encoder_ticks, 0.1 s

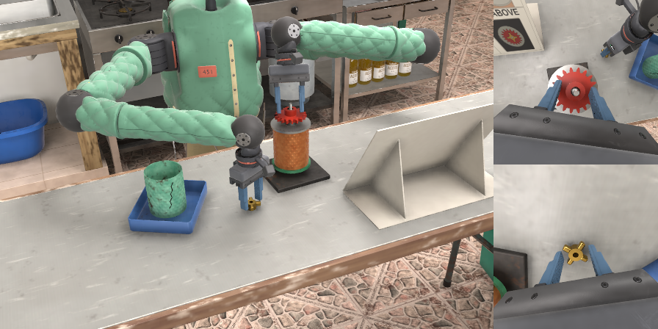R joints 95 28 -93 91 -86 89 26, 831 -30 27, 0 0 -100, 61 -79 0, 48. L joints 98 46 -75 123 -97 95 65, 684 121 211, 41 -8 -91, -19 -98 0, 52. Torso joints 455. Camera 2121 -261 919, -85 15 -51, 20 98 -5
3126,2364,995,3087,1066,3063,2343,48,3165,2566,1199,3446,944,3126,2789,52,455

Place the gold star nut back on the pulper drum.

3120,2365,992,3090,1060,3057,2344,48,3165,2567,1199,3447,945,3126,2789,52,455
